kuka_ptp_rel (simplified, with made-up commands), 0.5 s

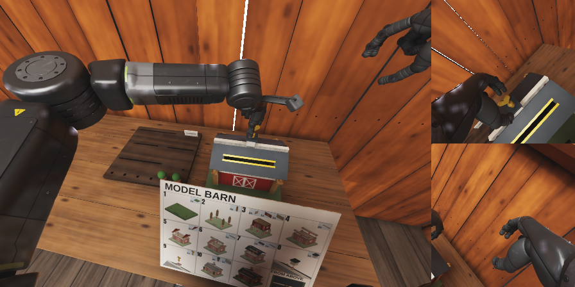R joints 151 92 -108 122 -95 64 -154, 407 -371 1291, 50 9 -86, 85 15 50, 51, tips 15 14 124, 24 80 125, 6 80 125, -10 40 66, -22 39 60. L joints 104 3 -95 91 68 -64 65, 461 -155 1084, 2 -4 -100, -86 51 -4, 48, tips 15 -15 124, 24 -79 126, 6 -78 125, -10 -40 66, -22 -39 60. Torso joints 339. Base. Head -4 46. Camera 78 -9 1431, 68 -4 -73, -7 -100 0

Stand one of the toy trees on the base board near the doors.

R: PTP_REL {A1 -0.01, A2 -0.05, A3 0.00, A4 0.03, A5 -0.04, A6 0.00, A7 0.08}
R: GRIP(51.4)
L: PTP_REL {A1 2.09, A2 1.26, A3 3.02, A4 -0.09, A5 3.51, A6 -1.52, A7 -3.35}
L: GRIP(48.5)
